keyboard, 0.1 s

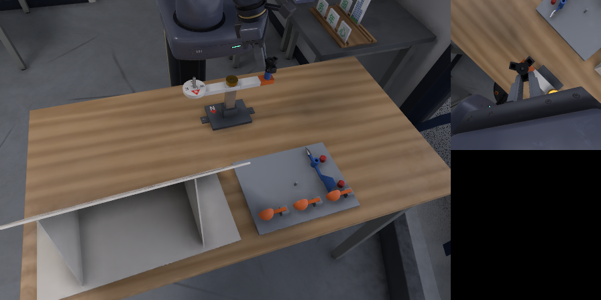R 126 487 623, 31 95 -6, -21 0 -98, 14. Base. Camera 665, 6 82 57, 100 -7 0

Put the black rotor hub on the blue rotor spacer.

> f2 x14
